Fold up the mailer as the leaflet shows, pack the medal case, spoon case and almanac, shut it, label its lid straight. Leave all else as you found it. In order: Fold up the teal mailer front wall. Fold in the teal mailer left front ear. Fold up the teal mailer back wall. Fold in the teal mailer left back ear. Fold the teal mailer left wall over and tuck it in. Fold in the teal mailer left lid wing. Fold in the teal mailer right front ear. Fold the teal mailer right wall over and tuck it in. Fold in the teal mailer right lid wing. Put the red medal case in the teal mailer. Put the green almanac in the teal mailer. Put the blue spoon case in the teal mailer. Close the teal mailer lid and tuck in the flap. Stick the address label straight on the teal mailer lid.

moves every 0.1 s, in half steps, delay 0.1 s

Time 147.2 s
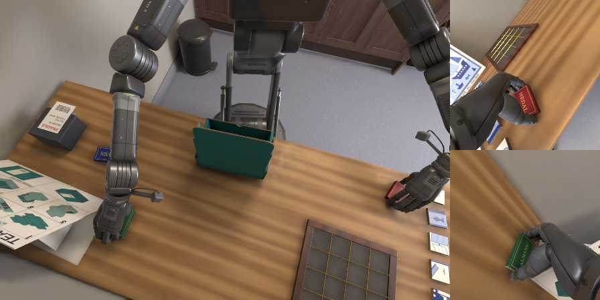C566 R423692272478597507470500405089t515495624i521598627m504599625r488600622l472600605e442621367 L647692297500600500567500575073t515494626i521405627m504406625r488406622l472405607e655628387

Rm500495500r500496500l500495502
Rt500501500m499500500r500497500l500498501
Rt500509502i500501500m500499500l500501500 Lt500490499i500504500l500501500
Rt500516502i500497501m500498500
Rt500519502i500494501m500494500 Lt500489499m500507499l500501500
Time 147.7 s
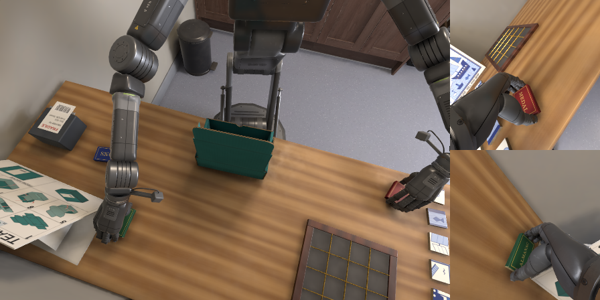C566 R423692272478597507470500405089t515494624i521600626m504596625r488595622l472594607e442621367 L647692297500600500567500575071t516493626i521406627m504407625r487407622l473407608e655628387

Rt500516501m500492500 Lt499488499i500505500m500508499l500502501
Ri500494501m500490500r500498500 Lt499487499i500506500
Rt499514501r500497500 Lt499486499m500509500l500502501
Rm501490500
Rr500497500 Lt499485499i500506500m500509500r500502500l500502500
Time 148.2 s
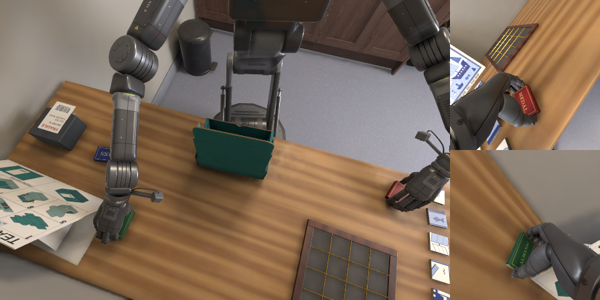C566 R423692272478597507470500405084t515498625i521598626m504597625r488594622l473594607e442621367 L647692297500600500567500575070t516493625i521408626m504408625r487407622l473410609e655628387

hold
hold
R499478503r500499500 L501490502
R501458504 L501482502
R509440514501498497500 L499474503
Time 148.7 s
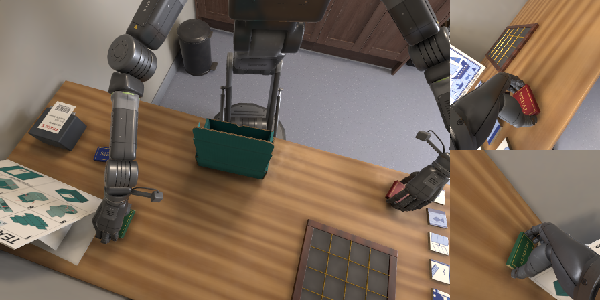C566 R423689272478597507470500405084t515498625i521598626m504597625r488593621l473594607e441620367 L647692297500600500567500575070t515494625i521408626m504408625r487408622l473412609e655628388

R524438530506496493500r500501500e454478525 L497470503
R538440550510492486500e445476535 L497466503500498500500
R549444565514490480500 L495466504
R549444576517488477500 L486468507501496502500
R547440576519486476500 L477470513501492502500
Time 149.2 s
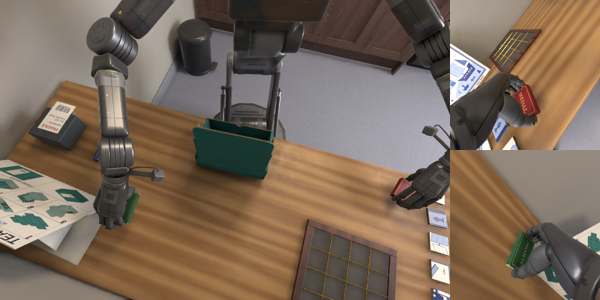C566 R432675283488598513476510403084t515498625i521598626m504597625r488593621l473594607e428615376 L646684297500600500566500575070t515494625i521408626m504409625r487408622l473411609e658625389

R541436579519486476500 L466476519500488500500
R539436577519486476500 L460482523499484498500
R537434578517488477500 L456486525500484500500
R537432578516490479500 L455486523500484500500
R537432578515490482500 L455486523499484503500e514488520
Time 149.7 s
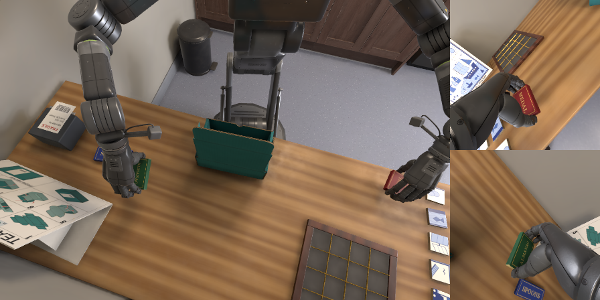C566 R443659303505596527491527404084t515498625i521598626m504597625r488593621l473594607e417609387 L637680302500600500556499583070t515494625i521408626m504409625r487408622l473411609e662623396

R537432578513490484500 L453486523499484503500
R538434575509492488500 L456486525500484500500
R543436576505496492500 L456486525500484500500
R551438575504498492500 L456486525500484500500
R559442574501498497500 L458486524500484500500
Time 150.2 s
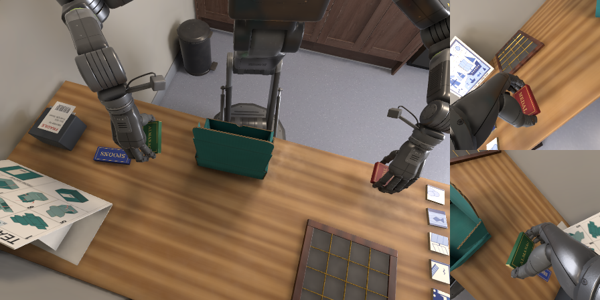C566 R454642323512593535500535406084t515498625i521598626m504597625r488593621l473594607e410602396 L625676308500600500544500590070t515494625i521408626m504409625r487408622l473411609e665621401

R570450570497500503500 L455486523500484500500
R582460566494502507500e500490494 L455488523500484500500
R591474556491504510500e511502471 L455488523501484502500
R599486549488504513500e526516444 L457488522501484502500
R605500536487506516500 L459488521500484500500
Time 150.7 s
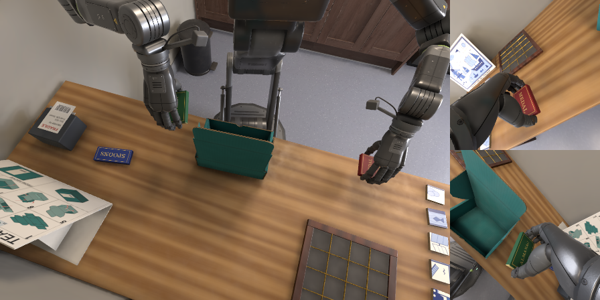C566 R474632339507595529497529404084t515498625i521598626m504597625r488593621l473594607e409599397 L613673314500600500530500595070t515494625i521408626m504409625r487408622l473411609e664624403

R608512527487508516500e569532396 L461488521502486499500
R606524517487508517500e581508385 L466490517502488499500
R604534511485508518500e592490385 L471492513500490500500
R601544503485508518500e604482389 L477494513500492500500
R596552499485508518500e615478401 L484492510500494500500
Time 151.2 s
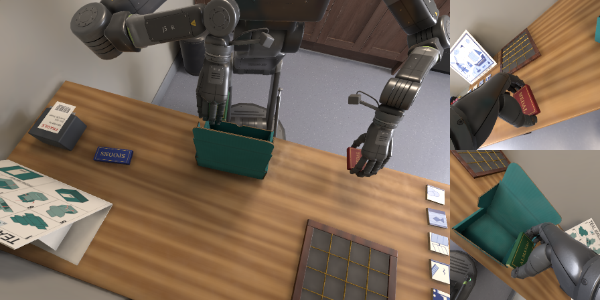C566 R501638344493598516487515402084t515498625i521598626m504597625r488593621l473594607e427603371 L604671318500600500519500598070t515494625i521408626m504409625r487408622l473411609e661629402

R583564489487508517500e613476418 L488494507
R572574480488506515500e611474436 L491496505500498500500
R555582471490506512500e591474452 L493496505
R538588465493504509500e574488469 L493496505
R517592464495502504500e547518489
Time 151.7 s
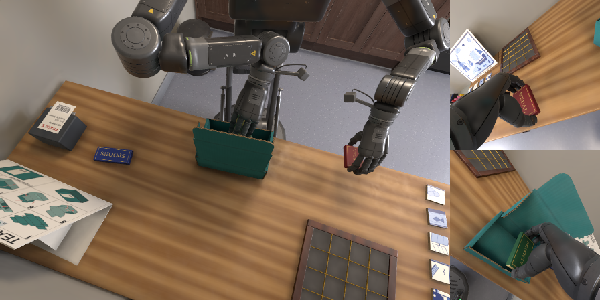C566 R520657338480598507479502402084t515498625i521598626m504597625r488593621l473594607e455597350 L602671320500600500516500599070t515494625i521408626m504409625r487408622l473411609e659631402

R502596465e522540503
R496592476e512548509
R493584486500500500500e510544509
R496574495e510542509
R497560499e507534508
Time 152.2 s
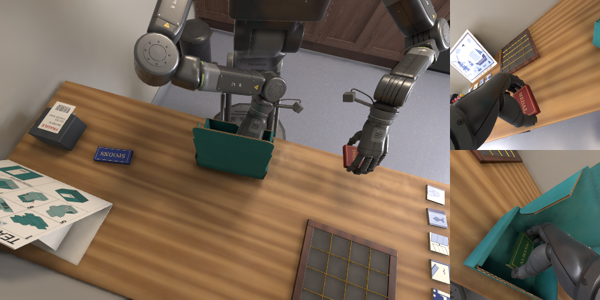C566 R520681331478597506479501402084t515498625i521598626m504597625r488593621l473594607e462605350 L602671320500600500516500599070t515494625i521408626m504409625r487408622l473411609e659631402

R499542503e503532509
R497526503e499524509
R497516503e498518507 Lt499484499m501509499
R496512501
hold
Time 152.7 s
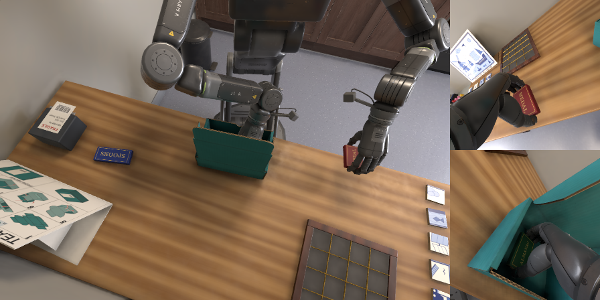C566 R520690331478597505479501402084t515498625i521598626m504597625r488593621l473594607e463612352 L602671320500600500516500599070t515494625i521408626m504409625r487408622l473411609e659631402

Rt499510501i500496501m500492500l500501500
Rt500503500i500499500m500497500
Rt500499500i500501500m500501500
Rt500499500m500502500r500502500l500501500
Rt500499501i500502500m500502500r500503500l500502499
R498498501t500498500i500502499m500502500r500503500l500502499
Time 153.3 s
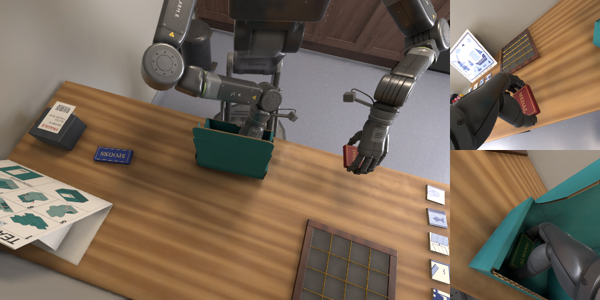C566 R521691331478597505479501402088t515496625i521600626m504598625r488594621l473595607e463613352 L602671320500600500516500599070t515494625i521408626m504409625r487408622l473411609e659631402

Rt500496499i500503499m500506500r500507500l500506497
Rt500495499i500505499m500506500r500510500l500507497
Rt500496499i500506498r500507500l499507497
Rt500497499r500504500l499505497
Ri500501500r500501500
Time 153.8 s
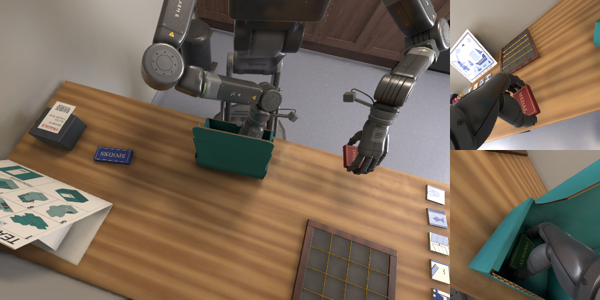C566 R521691331478597505479501402096t515490624i521604625m504605625r488605622l473601604e463613352 L602671320500600500516500599070t515494625i521408626m504409625r487408622l473411609e659631402

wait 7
Lt500483499
hold
L496496501
R498500501
hold
hold
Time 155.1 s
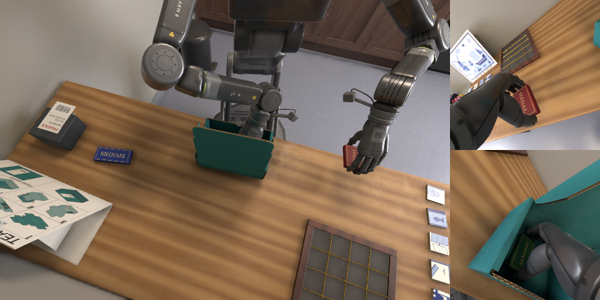C566 R520691331478597505479501402096t515489623i521604625m504605625r487606622l473600604e463613352 L602671320500600500516500599070t515494625i521408626m504409625r487408622l473411609e659631401

hold
R496476501
R496452501
R498428505
R500414513t500501500m500499500r500499500e491456488
